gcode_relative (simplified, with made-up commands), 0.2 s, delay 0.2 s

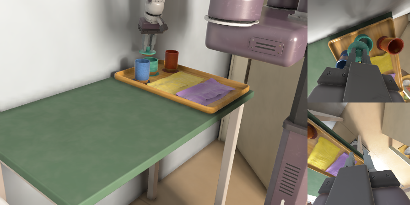R 304 -374 171, 1 0 -100, -60 -80 0, 30. L 554 -103 132, 24 -13 -96, -51 -86 -1, 21. Base. Camera -287 925 480, 55 -72 -41, -77 -63 6

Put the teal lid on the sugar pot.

T2 G91 G1 X0.4 Y-3.5 Z0.0 A-0.1 B0.3 C-0.3 S12.7
